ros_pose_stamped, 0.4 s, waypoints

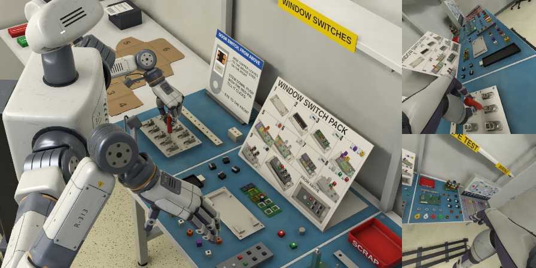R 349 -395 546, 0 0 -100, 100 0 0, 96, tips 15 -12 123, 21 106 124, 4 106 125, -13 107 122, -28 104 102. L 241 487 101, 4 -3 -100, -81 58 -5, 5, tips 16 -32 124, 16 -59 125, 7 -45 63, -11 -43 56, -22 -42 51. Base. Camera 423 -1174 1392, -4 78 -63, 100 5 0
right_pose: {position: {x: 0.3494, y: -0.3946, z: 0.5456}, orientation: {x: -0.707, y: -0.707, z: 0.000, w: 0.000}}
right_gripper: {position: 0.0960}
right_thumb: {thumb_x: 0.0149, thumb_y: -0.0120, thumb_z: 0.1231}
right_index: {index_x: 0.0211, index_y: 0.1056, index_z: 0.1242}
right_middle: {middle_x: 0.0039, middle_y: 0.1063, middle_z: 0.1253}
right_ring: {ring_x: -0.0125, ring_y: 0.1067, ring_z: 0.1216}
right_little: {little_x: -0.0281, little_y: 0.1044, little_z: 0.1022}
left_pose: {position: {x: 0.2410, y: 0.4870, z: 0.1010}, orientation: {x: -0.458, y: 0.889, z: -0.023, w: 0.012}}
left_gripper: {position: 0.0046}
left_thumb: {thumb_x: 0.0156, thumb_y: -0.0321, thumb_z: 0.1240}
left_index: {index_x: 0.0159, index_y: -0.0586, index_z: 0.1249}
left_middle: {middle_x: 0.0070, middle_y: -0.0449, middle_z: 0.0629}
left_ring: {ring_x: -0.0106, ring_y: -0.0429, ring_z: 0.0556}
left_little: {little_x: -0.0222, little_y: -0.0421, little_z: 0.0506}
base: {forward: 0.0000, left: 0.0000, turn_left: 0.000}

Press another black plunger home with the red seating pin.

right_pose: {position: {x: 0.3495, y: -0.3945, z: 0.5455}, orientation: {x: -0.707, y: -0.707, z: 0.000, w: 0.000}}
left_pose: {position: {x: 0.2404, y: 0.4861, z: 0.1011}, orientation: {x: -0.458, y: 0.889, z: -0.023, w: 0.012}}
left_gripper: {position: 0.0000}
left_thumb: {thumb_x: 0.0190, thumb_y: -0.0582, thumb_z: 0.1139}
left_index: {index_x: 0.0207, index_y: -0.0336, index_z: 0.1130}
left_middle: {middle_x: 0.0069, middle_y: -0.0444, middle_z: 0.0631}
left_ring: {ring_x: -0.0108, ring_y: -0.0431, ring_z: 0.0552}
left_little: {little_x: -0.0218, little_y: -0.0421, little_z: 0.0506}
base: {forward: -0.0001, left: 0.0001, turn_left: 0.000}
